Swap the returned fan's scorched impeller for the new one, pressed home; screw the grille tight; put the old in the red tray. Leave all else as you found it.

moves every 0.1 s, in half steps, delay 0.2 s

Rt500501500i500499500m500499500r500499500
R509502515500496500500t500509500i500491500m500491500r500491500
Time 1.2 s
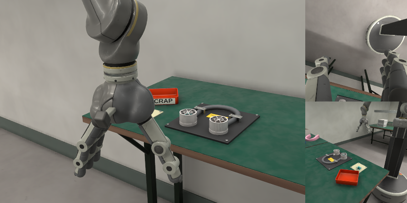C520 R483586396500600500406500534152t500408676i530590678m500590678r470590678e437438435

R522504538500492500500t500512500i500488500m500488500r500488500
R536506563500486500500t500511499i500489499m500489499r500489499
R547508579500482500500t500508499i500490499m500490499r500490499
R552508590500480500500t500507500i500489500m500489500r500489500
R554508592500480500500t500507500i500488500m500488500r500488500e515516541
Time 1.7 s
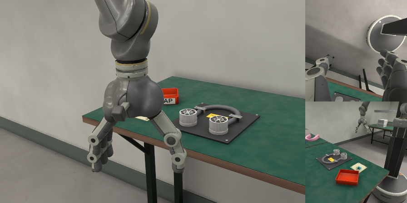C520 R489587406500600500404500526134t500420676i530577678m500577678r470577678e438439439

R556508592500478500500t500507500i500488500m500488500r500488500e516518537
R554510592500478500500t500507499i500488500m500488500r500488500e517522541
R554510592500480498500t500508499i500488500m500488500r500488500e517524543
R554508592500480498500t500508499i500488500m500488500r500488500e517524541
R554508592500478500500t500509500i500489500m500489500r500489500e517528539
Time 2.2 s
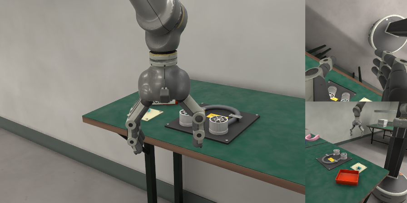C520 R504589431499600500400499507108t500429676i530560678m500560678r470560678e443444451

R554510590500478500500t500510500i500495500m500495500r500495500
R554510590502480498500t500511500i500496500m500496500r500496500
R554508592502480498500t500511500
R554508592500480498500t500499500i500499500m500499500r500499500
R556508592500478498500t500507500i500494500m500494500r500494500
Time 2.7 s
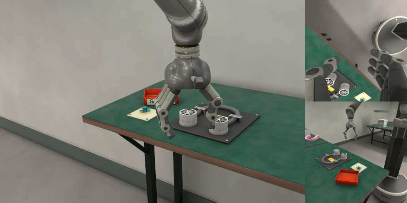C520 R519592457500600500401500487084t500442676i530549678m500549678r470549678e448453463

R554510592500478500500t500504500i500499500m500499500r500499500e522548528
R554510592502480500500
R554508588502480498500t500503500i500501500m500501500r500501500
R554508590500480498500t500503500i500502500m500502500r500502500
R549508583500482498500t500502500i500501500m500501500r500501500
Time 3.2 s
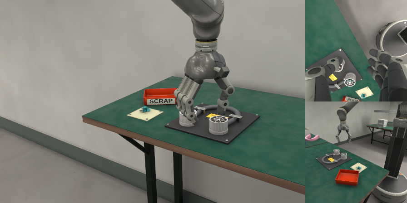C520 R534594482499600500406499467075t500448676i530546678m500546678r470546678e454466473

R543508571502484498500
R536506557502486498500
R527504542500490498500
R514502527500494498500
R505500510
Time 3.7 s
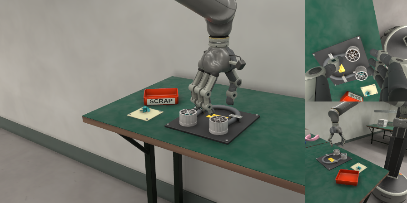C520 R546596502499600499412499452074t500450676i530547678m500547678r470547678e459485480

hold
hold
hold
R500522500502496500500
R500544498502492500500
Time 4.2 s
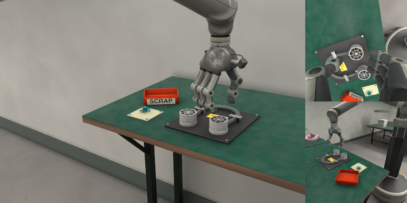C520 R547597504500600499413500451074t500450676i530547678m500547678r470547678e460488481

R500558498500494500500
R500554500
R498546500
R500534500
R502518500
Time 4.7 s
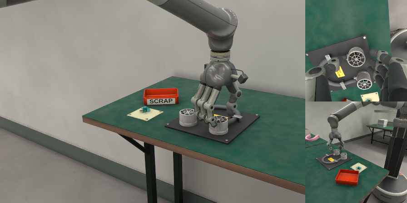C520 R547609504500600500415500447074t500450676i530547678m500547678r470547678e461496481

hold
hold
hold
hold
Rt500504500i500496500m500496500r500496500
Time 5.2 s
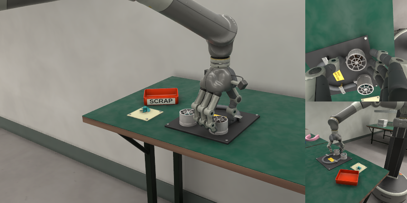C520 R548612504500600500415500447074t500450676i530547678m500547678r470547678e462500481

Rt500512500i500488500m500488500r500488500
Rt500512500
Rt500512500i500488500m500488500r500488500
Rt500512500i500488500m500501500r500488500
Rt500499500i500488500m500501500r500488500
Rt500504499i500500499m500496499r500500499
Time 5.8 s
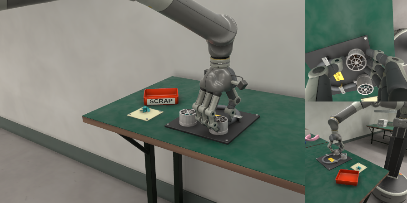C520 R548612504500600500415500447055t500460676i530535678m500539679r470535678e462499481

Rt500512497i500499499m500488498r500499499
R498500500t500522493i500496497m500484497r500496497
Rt500525493i500492498m500484497r500492498
R498500500500498500500t500525492i500491498m500482496r500491498
R498498498500488500500i500494499m500480496
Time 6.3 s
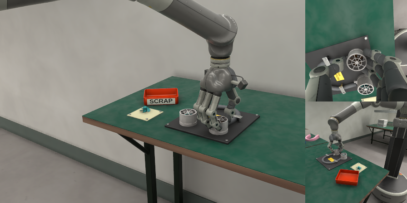C520 R548612504500600500415500447053t500463676i530527676m500539678r470527676e462499481

R496498498500476500500
R496500500500452500500r500495499
R498498500500430500500i500496499
R496498500500412500500e507492478
R496498500500400500500
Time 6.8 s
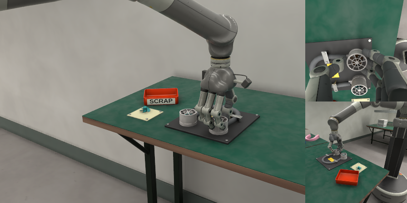C520 R548612504500600500433500426052t500464675i530524676m500539678r470525676e462500480

R496498498502396500500
R498498498502394500500
R498498498500396500500
R498498498500396500500
R498498498502396500500
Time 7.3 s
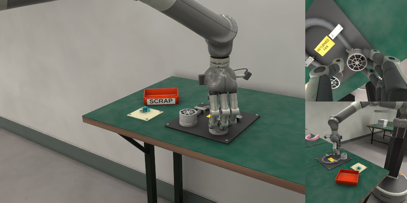C520 R547612505500600500521500402052t500464675i530524676m500539678r470525677e464499475

R500498498502396500500
R500498498500398500500
R500498498500398500500
R502498498502396502500e508508472
R502498498502396502500
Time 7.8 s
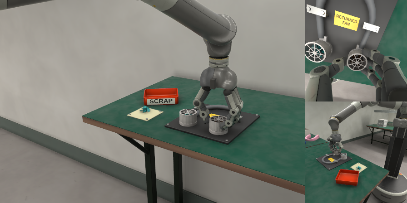C520 R547612504500600499593499464052t500464675i530524676m500539678r470525677e465498471

R502498498500398500500
R502498500500400500500
R502498500500402502500
R502498500500402502500e507514480
R502498500500402500500
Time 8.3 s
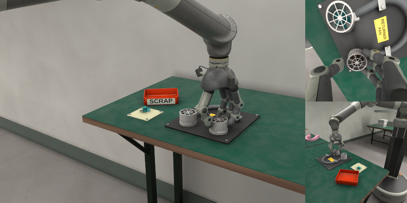C520 R547612504500600500582500558052t500464675i530524676m500539678r470525677e467498466

R502498502500402500500
R502498502500402500500
R502498502500402502500
R502498502500402502500
R500498504500408500500
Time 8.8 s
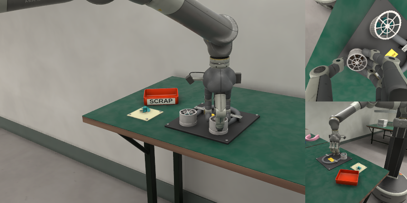C520 R547612503500600500501500600052t500464675i530524676m500539678r470525677e468500461

R500498504498416500500
R500498504498442500500
R498498504500476500500
hold
hold
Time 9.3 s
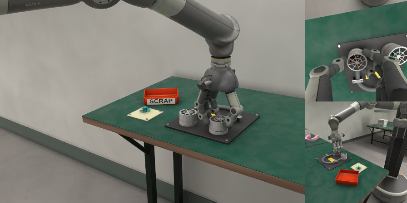C520 R548612504500600500435500576052t500464675i530525676m500539678r470525677e469502461

Rt500517496i500496499m500486498r500496499
Rt500505499i500499500m500496500r500499500
Rt500499500i500501500m500501500r500501500
R498500502t500498500i500503500m500502500r500502500
Rt500497500i500504500m500504500r500504500
Rt500496500i500506500m500505500r500506500
Rt500490500i500517501m500508500r500518501
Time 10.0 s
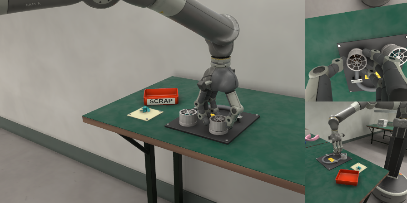C520 R548612504500600500435500576057t500461676i530526676m500541679r470526677e469502460

Rt500489500m500505499
Rt500494500i500513501m500500499
Rt500498500
R500498500500508500500t500501500
R500498500500536500500
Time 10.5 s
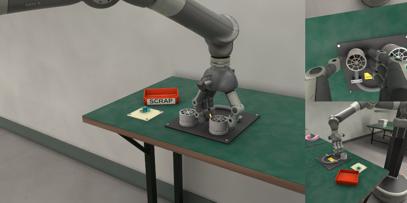C520 R547612504500600500435500576072t500452676i530543678m500547678r470544678e469502460

R500500500500566500500
R498500500500584500500
R498500500500592500500e498492506
R500500498500596500500
R498500500500596500500
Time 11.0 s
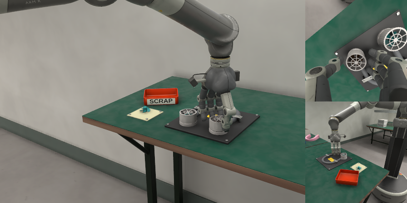C520 R547612504500600500483500598070t500452676i530544678m500546678r470544678e468501462

R498500502500598500500e497494508
R498500502500600500500
R500500500500600500500
R500498500500600500500
R498498500500600500500
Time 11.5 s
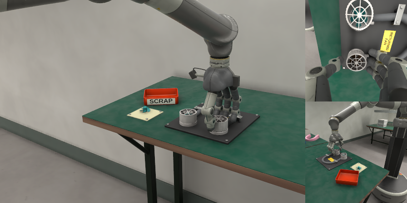C520 R547612504500600500570500572070t500452676i530544678m500546678r470544678e468500464

R498500500500600500500e497496508
R500500500500600500500
R500500502500600500500
R500500502500600500500
R500500502500600500500
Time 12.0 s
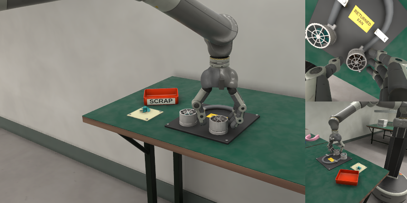C520 R547612504500600500599500483070t500452676i530544678m500546678r470544678e467498468

R500500500500600500500
R500500500500600500500
R500500502500600500500e497502510
R502498500500600500500
R502500498500600500500
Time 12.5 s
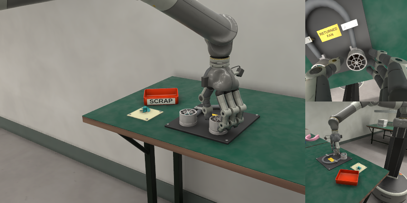C520 R547612504500600500542500409070t500452676i530544678m500546678r470545678e465498473

R500500500500600500500
R500500502500600500500
R500500500498600500500
R500500500498592500500
R500500500500578500500
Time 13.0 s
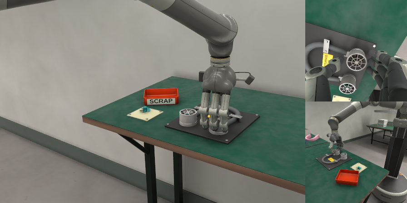C520 R548612504500600500449500414070t500452676i530544678m500546678r470545678e464499476

R500498500500548500500
hold
hold
hold
Rt500508500i500493500m500493500r500493500
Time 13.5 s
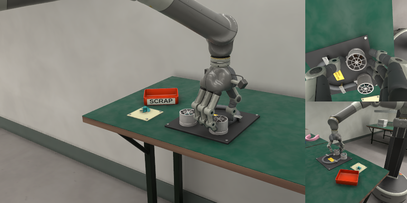C520 R548612504500600500415500447070t500452676i530544678m500546678r470545678e462499480

Rt500512500i500488500m500488500r500488500
Rt500512500m500488500
Rt500512500i500488500m500488500r500488500
Rt500499500i500488500m500502500r500488500
Rt500504499i500499500m500497499r500499500
Rt500513496i500499499m500492498r500499499
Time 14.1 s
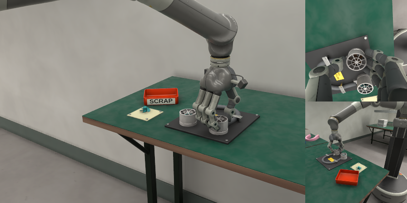C520 R548612504500600500415500447054t500461676i530533678m500539678r470533678e462499480

Rt500523493i500496497m500486497r500496497
R500500500500490500500t500525492i500493497m500485497r500493497
R498500498500470500500t500525493i500492498m500482497r500492498
R496498498500444500500m500481496
R496498498500418500500e507492482
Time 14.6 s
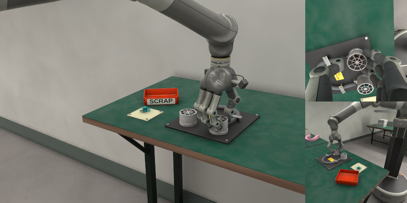C520 R548612505500600500417500444052t500464675i530527676m500540678r470526676e463500479

R498500498502402500500r500496499
R498500498502396500500
R498498498500396500500
R498500498500396500500
R498500496502396500500
